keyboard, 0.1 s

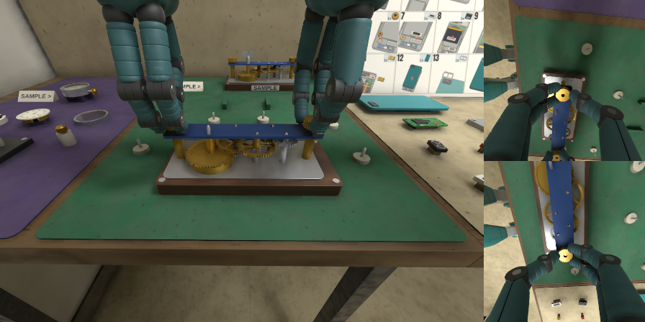R 79 89 202, 0 100 -1, 3 1 100, 12, tips 0 -16 146, 12 13 146, -12 14 147. L -77 91 207, 1 100 -1, -3 1 100, 12, tips 0 15 146, 12 -13 147, -12 -15 146. Base. Head 0 37. Camera 166, 0 60 80, 100 0 0

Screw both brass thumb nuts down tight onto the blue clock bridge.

R> d1 w1 e12 x12 L> e12 x12
